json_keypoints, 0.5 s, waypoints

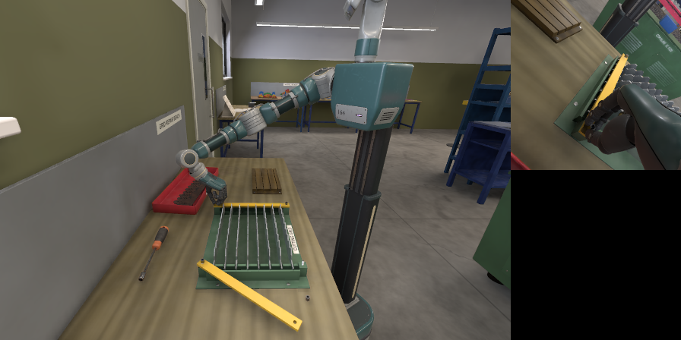R 538 -231 60, 1 -1 -100, -93 37 -1, 2, tips 15 36 124, 24 53 126, 6 53 126, -10 40 66, -21 39 59. Base. Camera 841 584 553, -48 -79 -38, -86 51 2
{"arm": {"points": [536.5, -229.4, 179.6, 548.1, -234.8, 59.7, 527.2, -226.5, 59.5], "thumb": [14.8, 35.9, 124.3], "index": [24.1, 53.2, 126.2], "middle": [6.5, 53.4, 126.0], "ring": [-10.0, 40.1, 66.0], "little": [-21.0, 39.3, 59.3]}, "base": [0.0, 0.0, 0.000]}

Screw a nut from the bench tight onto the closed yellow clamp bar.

{"arm": {"points": [536.7, -229.3, 179.6, 539.6, -240.7, 59.7, 535.7, -220.6, 59.5], "thumb": [16.8, 53.9, 119.3], "index": [21.9, 48.1, 122.7], "middle": [5.5, 48.3, 121.6], "ring": [-10.0, 40.0, 60.3], "little": [-20.1, 40.3, 55.1]}, "base": [-0.1, 0.8, 0.000]}
